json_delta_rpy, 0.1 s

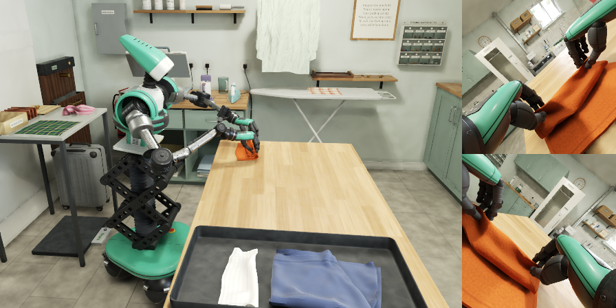R 611 -86 192, 47 14 -87, 82 30 49, 5, tips 17 32 125, 22 53 126, 3 50 127, -13 48 122, -28 49 109. L 591 80 194, 47 -14 -87, -82 29 -49, 7, tips 15 -35 124, 20 -58 126, 3 -55 127, -13 -48 122, -27 -50 109. Base. Camera 717 -1901 879, -12 92 -37, 99 12 0

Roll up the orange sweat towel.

{"right": {"position": {"x": -1.1, "y": 0.3, "z": 1.0}, "rotation": {"roll": 0.4, "pitch": -2.0, "yaw": -0.6}, "grip": 0.01}, "left": {"position": {"x": -0.5, "y": 0.1, "z": 1.6}, "rotation": {"roll": -0.6, "pitch": -1.7, "yaw": 0.1}, "grip": 0.00}}
